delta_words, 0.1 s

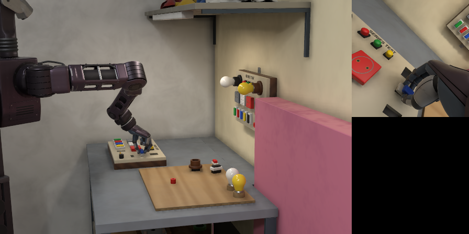R -144 507 1981, 0 100 1, 98 -1 21, 12, tips 11 24 104, 20 49 105, 5 48 103, -9 35 49, -19 34 45. Base. Camera 564, 0 18 98, 100 2 0

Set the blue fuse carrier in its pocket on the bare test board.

R left 5 down 20 near 3 tipnear 1 tipleft 1 close 12t503509498i499495499m500495500r500500500l500500500 B500500500
